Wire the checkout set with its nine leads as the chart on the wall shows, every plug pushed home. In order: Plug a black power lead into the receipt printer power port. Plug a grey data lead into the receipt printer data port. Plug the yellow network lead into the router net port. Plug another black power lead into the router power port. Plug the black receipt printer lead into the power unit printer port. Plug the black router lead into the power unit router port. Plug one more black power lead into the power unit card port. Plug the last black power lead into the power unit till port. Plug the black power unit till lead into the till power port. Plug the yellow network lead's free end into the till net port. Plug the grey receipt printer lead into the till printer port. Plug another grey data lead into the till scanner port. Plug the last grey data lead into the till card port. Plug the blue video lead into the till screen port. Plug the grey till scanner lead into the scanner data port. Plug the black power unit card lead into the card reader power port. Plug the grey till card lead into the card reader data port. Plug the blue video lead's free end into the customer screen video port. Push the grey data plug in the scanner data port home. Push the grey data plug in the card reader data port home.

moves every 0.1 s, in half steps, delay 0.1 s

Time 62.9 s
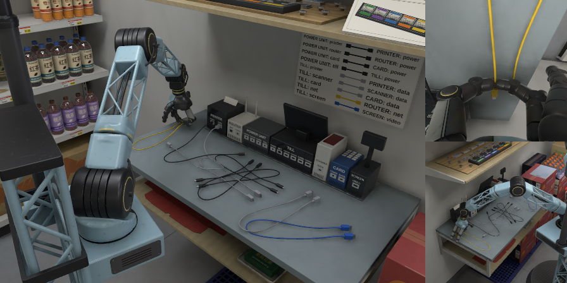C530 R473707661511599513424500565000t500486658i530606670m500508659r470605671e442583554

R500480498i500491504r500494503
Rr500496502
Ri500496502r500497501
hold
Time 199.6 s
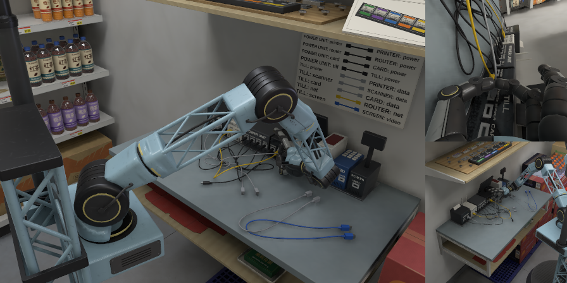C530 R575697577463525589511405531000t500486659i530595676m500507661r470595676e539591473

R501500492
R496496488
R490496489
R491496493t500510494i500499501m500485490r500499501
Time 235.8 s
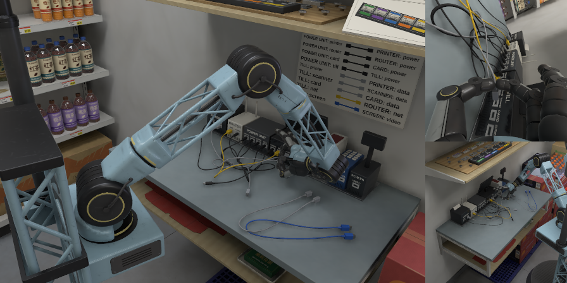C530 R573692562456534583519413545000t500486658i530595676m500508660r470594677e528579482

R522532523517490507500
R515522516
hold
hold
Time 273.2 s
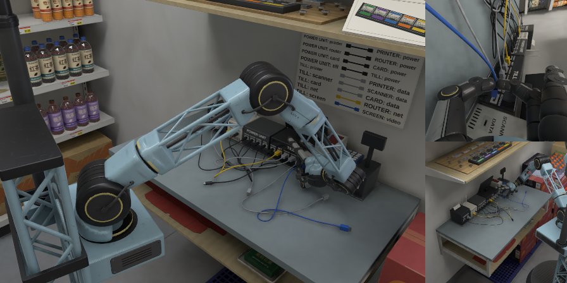C530 R590699556464539585493408539000t500487658i530608671m500509660r470594677e537588477

R511506506501488496500
R507500505
R503500506
R503502506500500500500
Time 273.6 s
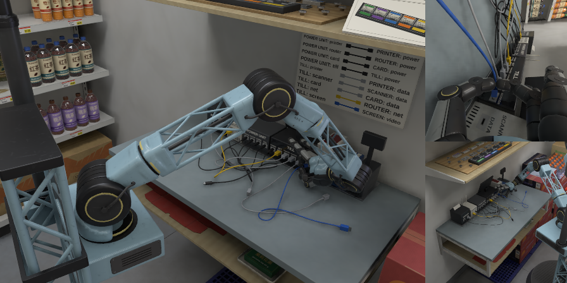C530 R592699557458539582488408538000t500487658i530608671m500509660r470594677e539593478

R503502506
hold
R503500504t500507497m500489494
Rt500508496m500487493
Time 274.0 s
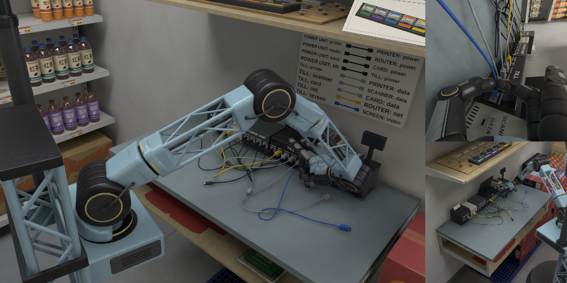C530 R592700558458539582488408538000t500486658i530608671m500509660r470594677e539594478

Rt500509495m500486491
Rt500510494m500484490
Rt500511494m500482489
Rt500511493
R505496505504500499500m500482489
R509494507508500501500
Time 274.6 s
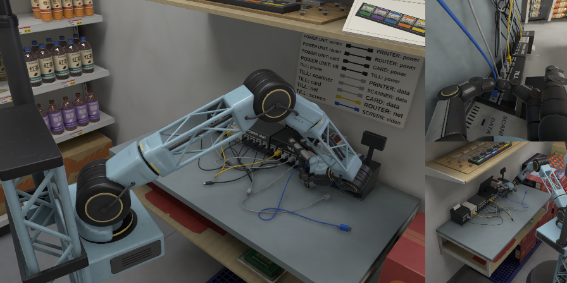C530 R592700558458539582488408538000t500487658i530608671m500509660r470594677e539594478

R509494505510500500500
R507496505510500500500
R507494505512500500500
R509494505512502500500
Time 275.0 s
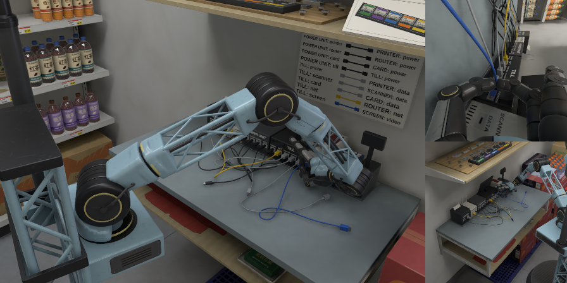C530 R592698558458533585488406531000t500487657i530608671m500509660r470594677e541596476

R507498505508512497500
R503498508505522493500t500509495i500501499m500485491r500501499
R503498506505526491500t500507497i500502498m500489494r500504498
R507498503503524491500t500504498i500504497m500492496r500508496
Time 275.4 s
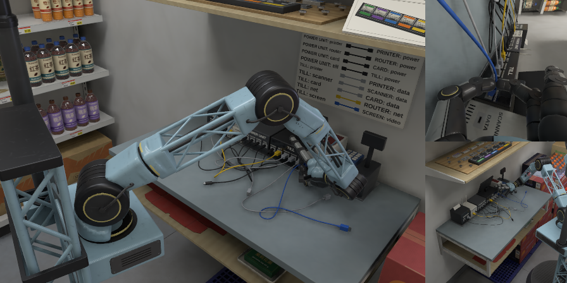C530 R592698559468529590489404527000t500487657i530607671m500509660r470594676e540594473

R512498500501510496500t500503499i500503498m500495498r500512494
R516498499498494500500i500502498m500494497r500513493
R518502499497480505500i500503498r500511494
R516500499497476505500m500494497r500507495
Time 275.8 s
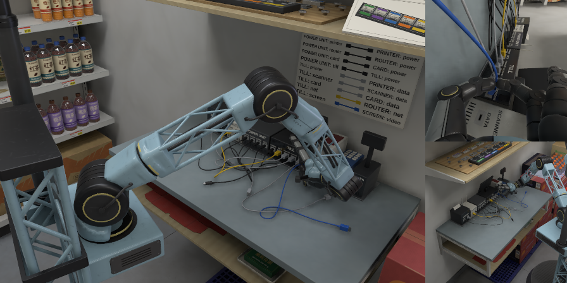C530 R593697558471530591489404528000t500487658i530610668m500509660r470608670e539591471

R511502502i500503498r500504497
R507502507502502498500i500502498
R503500508503512495500
R503500508501514496500
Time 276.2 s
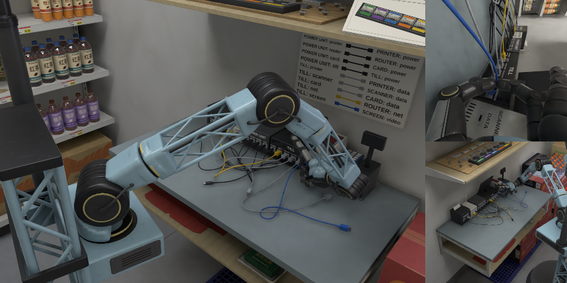C530 R593698558465530589489404527000t500487658i530614666m500509660r470613666e541595473

R507500505500502498500r500502499
R509500503498488502500
R511502502498488502500
hold
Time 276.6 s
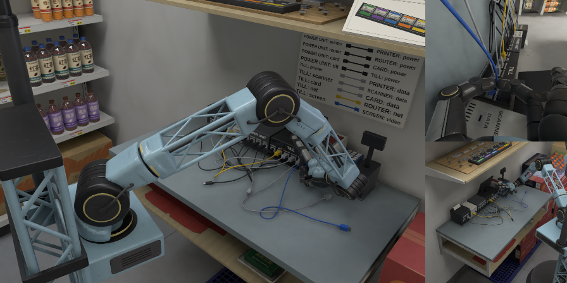C530 R593698558464530588489405528000t500487658i530615665m500509661r470615665e541594472

hold
hold
hold
R507502505497496496500
R509504505492492489500
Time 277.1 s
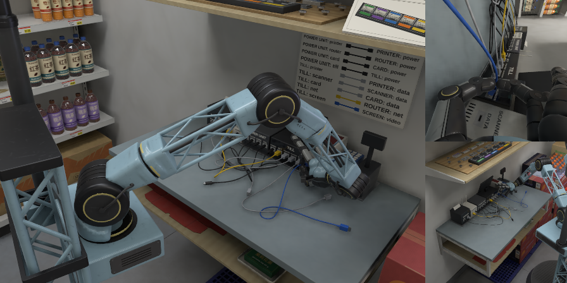C530 R593698558463530588489405528000t500487658i530615665m500509661r470615665e541595473

R511504506487490482500
R511504506484488478500
R511504506484488478500
R511506506485490480500t500504498i500498502m500492496r500499501
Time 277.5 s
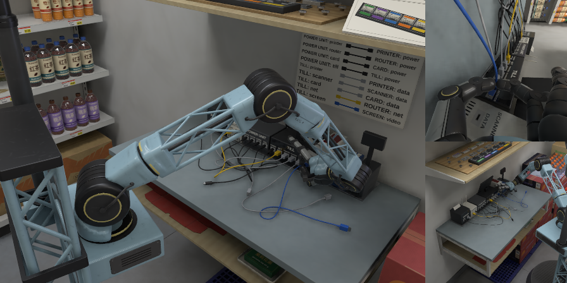C530 R593699558461543581475410535000t500487658i530615665m500509660r470615665e538591477

R511504506485490480500
R511504506485488480500t500505497i500496503m500490495r500498501
R511504506485486480500
R511504508485488480500t500506497m500489495r500499501
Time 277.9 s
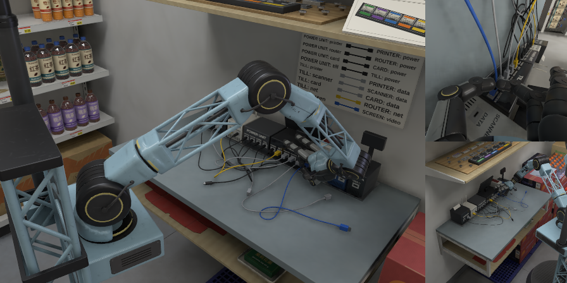C530 R593700557461555574462417541000t500487658i530613666m500509660r470614666e536589480

R509502509489490483500t500507496i500497502m500489494r500496503
R508500509497494494500
R509500509507498505500t500505497i500497502m500492496r500499500
R509500509512500512500t500503498i500499500m500495498
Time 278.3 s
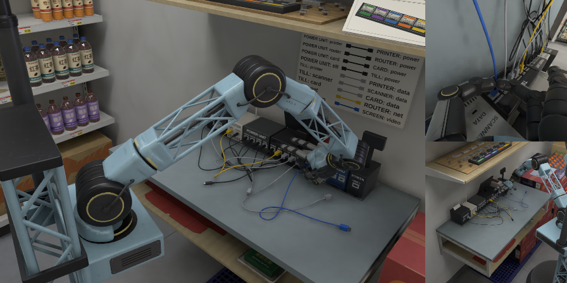C530 R594701556462563568452424544000t500487658i530610669m500509660r470610668e533587484

R509498509514500514500i500503498
R506500509514498514500i500505497r500502498
R506500509512498510500
R506500509507500505500i500503498r500503498
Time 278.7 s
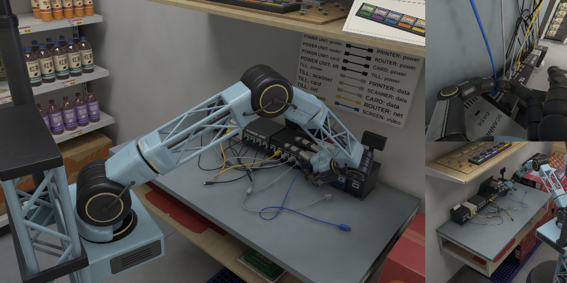C530 R594701557456552574460415536000t500486658i530613667m500509660r470612667e539594479

R504498512502500500500
R504498510497500496500i500502498
hold
R503498508497498496500
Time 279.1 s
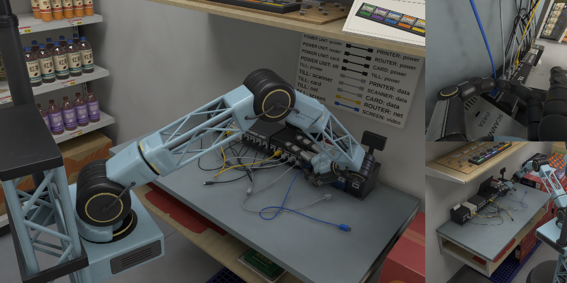C530 R595701557456551574461415535000t500486658i530614666m500509660r470615665e539594480

hold
hold
R500498502495500497500
R496496501489502492500t500501499i500502498m500498498r500503498
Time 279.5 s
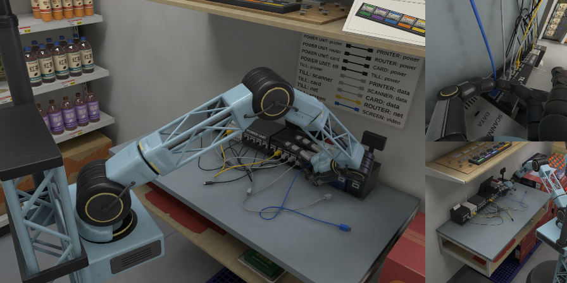C530 R595701558457553573459416536000t500486658i530615664m500509660r470615665e539594480

R494496499482502487500t500496500i500506495m500505500r500507495
R493496497477504483500t500493501i500509493m500510500r500509493
R495496495472504480500t500493500m500510500
R495490495472504480500r500503497
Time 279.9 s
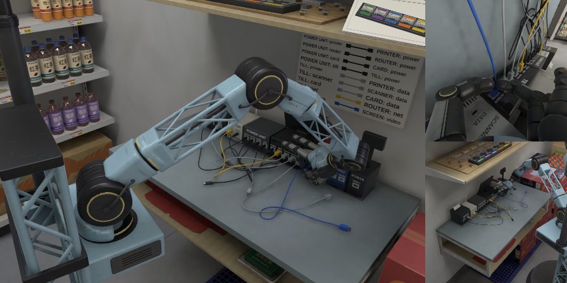C530 R594701557464566566453426549010t500482658i530622659m500515660r470623659e530583486

R498486490475504482500i500501499m500503500
R502478486477504483500t500499500
R503468479479502485500r500503497e453456522
R500458476484504488500e454458516
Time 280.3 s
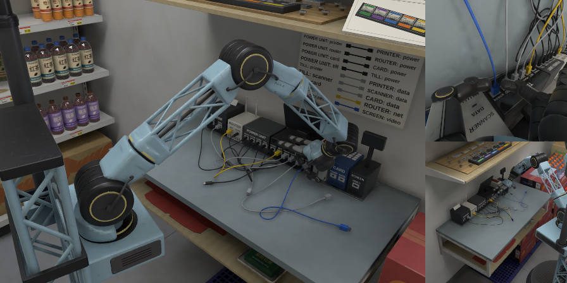C530 R594699555474579555447441560017t500478658i530624657m500519660r470622660e523576489

R497456470487514496500
R491458467490528502500
R478474475488542504500
R467492483487550506500r500504496
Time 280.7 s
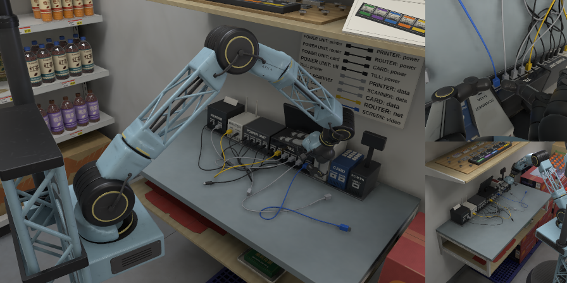C530 R593691548483585549452449571018t500478658i530625657m500519660r470622660e513566490

R462502488487554506500
R461506486487556506500e434460521
R459506486486556504500r500503497e433464525
R457506487486556504500e433468527
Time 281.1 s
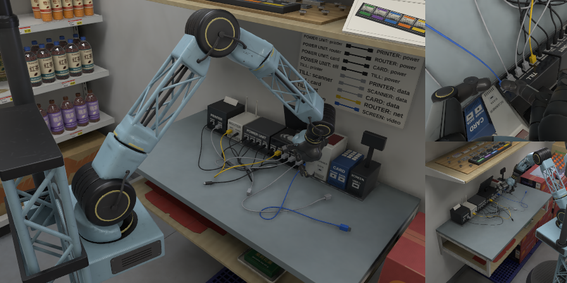C530 R586690545498589545487455588018t500478658i530625657m500519660r470622660e500556493

R457504487487556506500
R457504487487556506500
R457504487487554506500r500503497
R457506487487552506500
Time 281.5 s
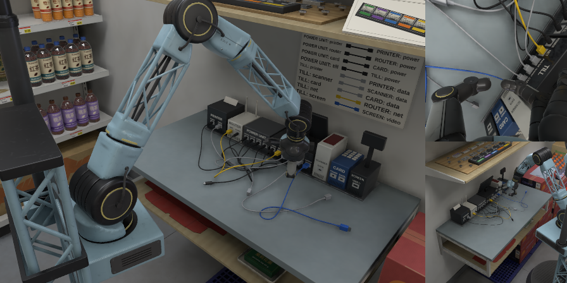C530 R576692541512594533532465588018t500478658i530625657m500519660r470621660e483549500

R457506487487552506500
R457506487487552506500r500503497e436502555
R458506489487550506500e437508559
R458508489489550508500e441514560
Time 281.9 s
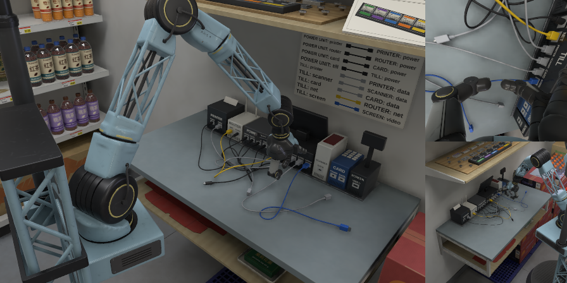C530 R568693538517596521562473574018t500478658i530625657m500519660r470620661e473548506

R457510487489552508500r500503497
R455510487487552508500
R455510487487554510500r500503497
R456508489487556510500r500507494
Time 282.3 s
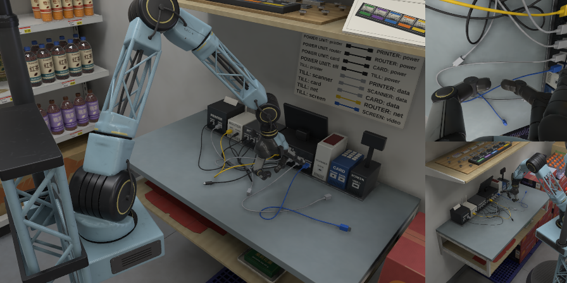C530 R559695535517598507587482546018t500478658i530625657m500519660r470618663e461551518

R456508489487556510500
R458508489488556512500r500508493e457542562
R459508486490554512500r500503497e467544558
R461506486490554512500
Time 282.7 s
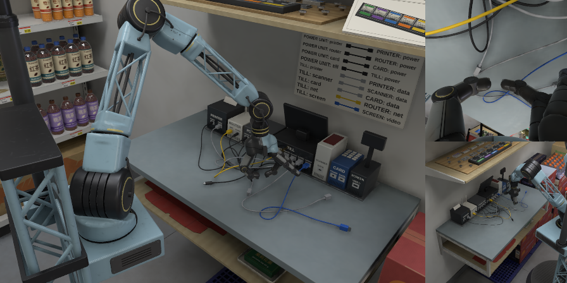C530 R550696532509599494599491506018t500478658i530625657m500519660r470624658e451558530

R464510488490552512500
R468518491492548511500
R477524494493536509500
R487528494495520507500
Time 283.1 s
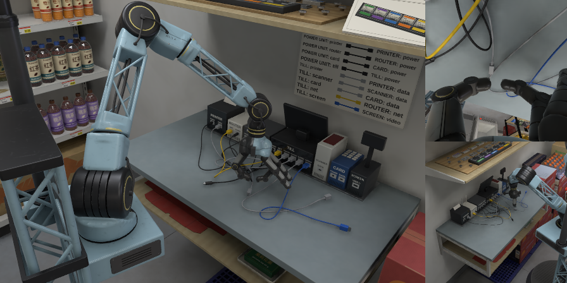C530 R541699529498599486595498468018t500478658i530625657m500519660r470624657e447566539

R495524497499508504500
R498512500
R498500500500500500500
hold
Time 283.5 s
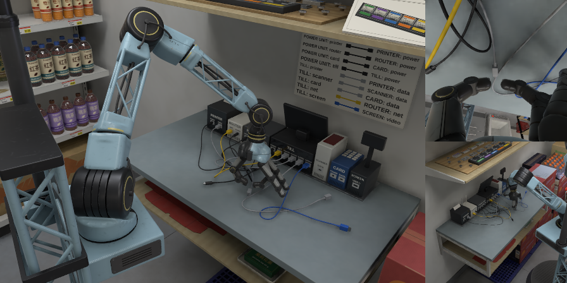C530 R540703528493599484591500459018t500478658i530625657m500519660r470625657e449570543

hold
R503506508
R505514517e505520515
R508522527500502500500
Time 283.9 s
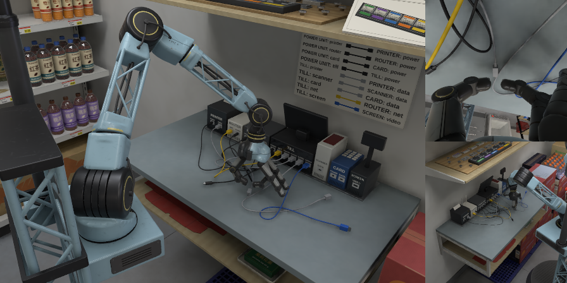C530 R540704529493599484591500459018t500478658i530625657m500519660r470625657e449572544

R509526529500504500500
R508530523500504500500
R505534515500506500500
R501530506
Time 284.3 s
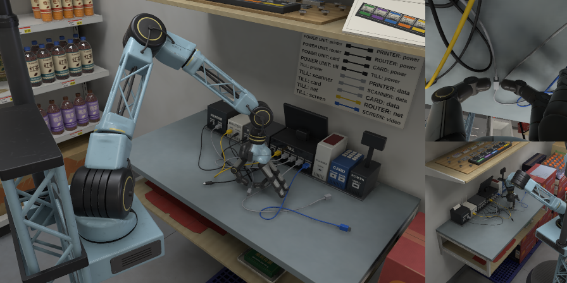C530 R541709534493598484590500457018t500478658i530625657m500519660r470625657e451576547

R500518498502504500500
R499508496
hold
hold
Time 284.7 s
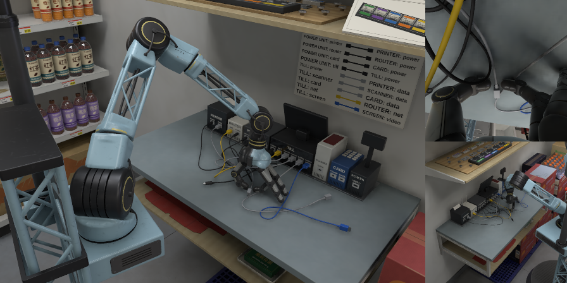C530 R541713535492598485589500454018t500478658i530625657m500519660r470625657e452578549

Rt500503500m500497500
Rt500505500m500495500
hold
Rt500504500m500495500
Rt500503500m500495500
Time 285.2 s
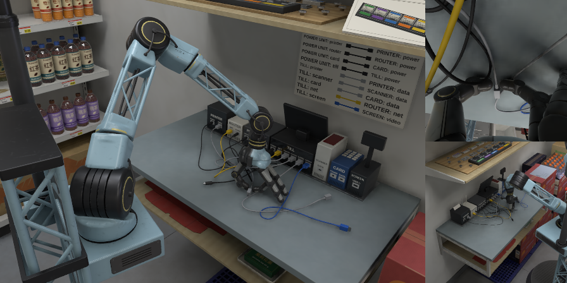C530 R541713535492599485589500454010t500482657i530625657m500516660r470625657e452578549

Rt500503500m500495500
Rt500503500m500495500
Rt500503500m500495500
Rt500499500m500499500
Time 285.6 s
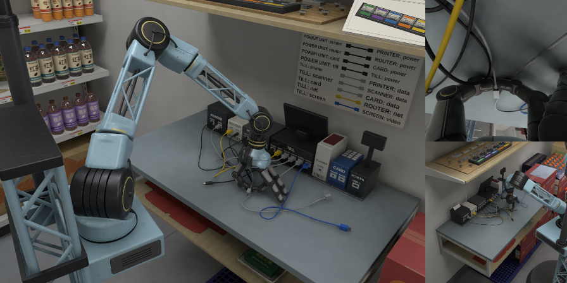C530 R541713535492599485589500454003t500485658i530625657m500511660r470625657e452578549

Rt500504498i500496503m500493496r500497503
Rt500508495i500493506m500486491r500493506
Rt500511494i500493506m500482489
R500498498i500492506r500492506
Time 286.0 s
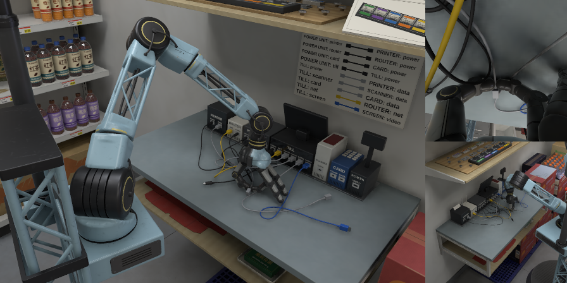C530 R541713535492599485589500454000t500486657i530624658m500509660r470622659e452578549

R498494498r500492506
R498488500i500492506r500492506
R500480500i500492506r500492505
R502472500t500507496i500492505m500488493r500492505e491492495
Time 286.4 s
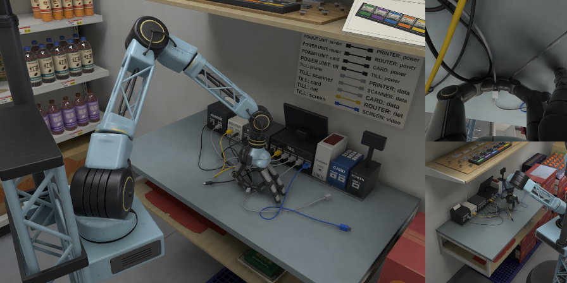C530 R541712535493599485589500454000t500487657i530617662m500508659r470612667e452577548

R502468500t500504498i500492505m500492496r500492505
R500470500i500492505r500492505
R500474500t500505498i500493504r500493504
R500480500i500493504r500496502
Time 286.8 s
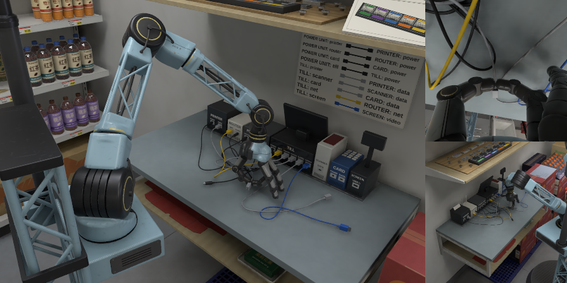C530 R541706535492599485589500454000t500486657i530608669m500509660r470603673e450575547

Ri500493504
Rr500498501
Ri500494503
Ri500495503
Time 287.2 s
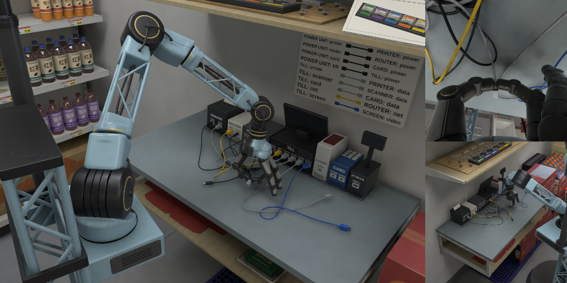C530 R541703535492599485589500454000t500486658i530600673m500509660r470599675e449574546

R502492500500498498500
R506482499499492492500
R510476498501480484500
R514480498502468475500
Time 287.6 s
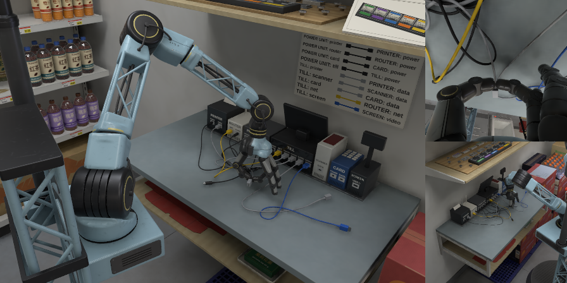C530 R542702535495599484590498457000t500486658i530595676m500509660r470598676e447572545

R520486497503460469500t500506497m500491495
R522492498505456467500t500507496m500489493e463456461
R522494497507454467500t500508495m500487492e483446446
R524496496509454470500t500509495m500485491e511436427
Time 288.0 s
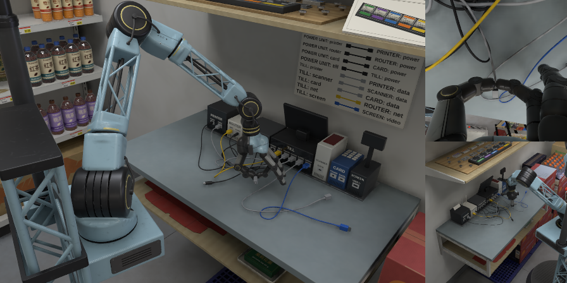C530 R547699535522597490596477486000t500486658i530595676m500509660r470597676e439561535

R522494497510458474500t500510494m500483489e537432413
R520490497507464481500t500511494m500483489e545440416
R516488499506470487500m500483489e545452424
R514488502506472489500e547460428
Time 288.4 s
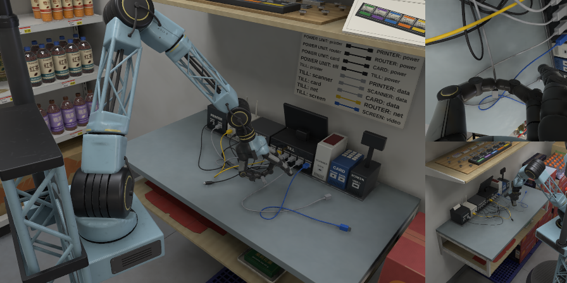C530 R552697534538593503592462510000t500487657i530595676m500508660r470597676e445551522

R514488502505472491500e547464428
R514486500503474493500e546468432
R514484502503476493500e540474435
R513482504503476495500e539478437
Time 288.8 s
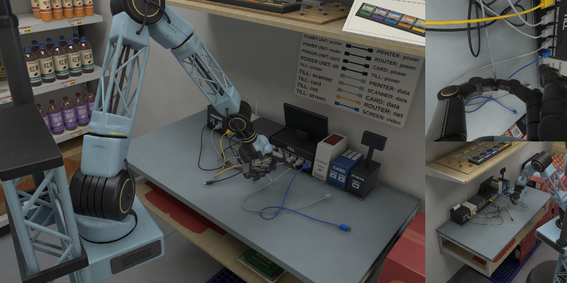C530 R555695535542590514585456528000t500487658i530595676m500508660r470597676e454544508

R513484504501476496500e539480437
R517480505501472496500e539482439
R519476507501468496500e530486447
R519472507503466495500e523490456
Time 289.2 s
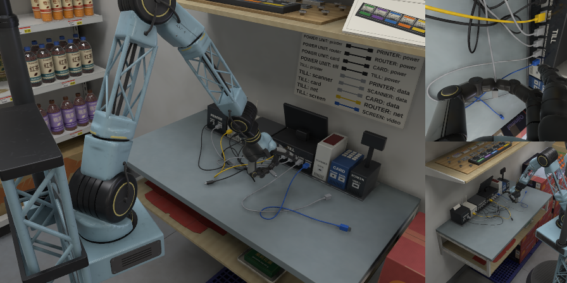C530 R559690537542588524575452545000t500487657i530595676m500508660r470597676e463539493

R521474507503462495500e524494462
R524474508506458497500
R524476508508456497500
R528480508512452498500
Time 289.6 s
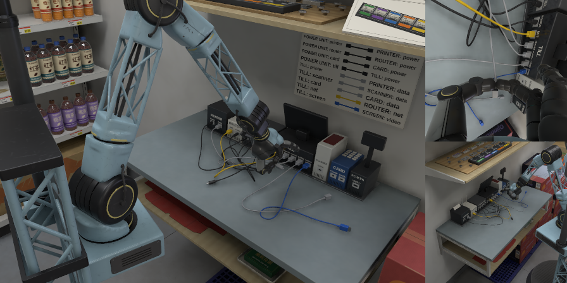C530 R563685539536585538557448563000t500487657i530595676m500508660r470597676e469538486

R531486505516448499500
R535496503521446503500
R536504500523446504500e590540506
R538512498525446502500e601552508
